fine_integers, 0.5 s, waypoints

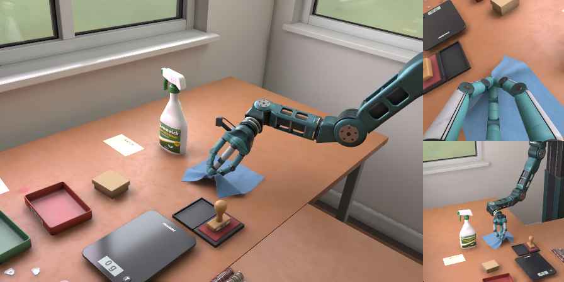R 513 332 43, 21 66 -72, 53 -69 -49, 0, tips 0 -8 154, 5 3 153, -10 6 153. Camera -121 1094 703, 56 -66 -49, -73 -68 7
51338,33200,4341,-23611,-5965,-5149,0,0,-770,15403,521,301,15332,-956,552,15343

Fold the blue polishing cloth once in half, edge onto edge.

51595,30713,4841,-20527,-4622,-5444,0,0,127,14961,-326,-177,14846,-114,77,14851
